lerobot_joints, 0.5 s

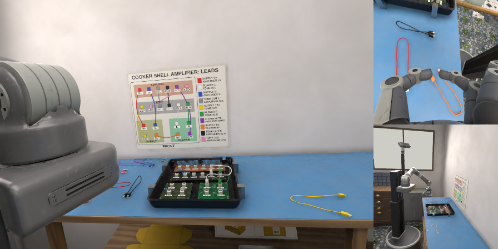R joints -100 72 -47 92 -137 -78 48, 332 357 75, 18 -64 -74, -92 -38 11, 13, tips 0 -19 158, 30 123 159, 0 17 160, -30 125 157. Torso joints 889. Base. Camera -128 -424 437, 85 50 -19, 49 -87 -8
{"j1.pos": -100.4, "j2.pos": 71.9, "j3.pos": -46.7, "j4.pos": 91.8, "j5.pos": -137.3, "j6.pos": -77.5, "j7.pos": 47.7, "grip.pos": 9, "thumb_x.pos": 0.0, "thumb_y.pos": -19.4, "thumb_z.pos": 158.3, "index_x.pos": 30.3, "index_y.pos": 122.7, "index_z.pos": 158.8, "middle_x.pos": 0.0, "middle_y.pos": 16.9, "middle_z.pos": 160.2, "ring_x.pos": -30.3, "ring_y.pos": 124.6, "ring_z.pos": 157.1, "t1.pos": 889.3, "forward.pos": 0.0, "left.pos": 0.0, "turn_left.pos": 0.0}

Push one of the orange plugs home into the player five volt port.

{"j1.pos": -103.8, "j2.pos": 75.3, "j3.pos": -45.2, "j4.pos": 89.1, "j5.pos": -139.5, "j6.pos": -73.1, "j7.pos": 44.4, "grip.pos": 8, "thumb_x.pos": 0.0, "thumb_y.pos": -19.2, "thumb_z.pos": 158.3, "index_x.pos": 30.3, "index_y.pos": 125.0, "index_z.pos": 157.3, "middle_x.pos": 0.0, "middle_y.pos": 16.9, "middle_z.pos": 161.0, "ring_x.pos": -30.3, "ring_y.pos": 124.8, "ring_z.pos": 157.3, "t1.pos": 889.4, "forward.pos": 0.0, "left.pos": 0.0, "turn_left.pos": 0.0}
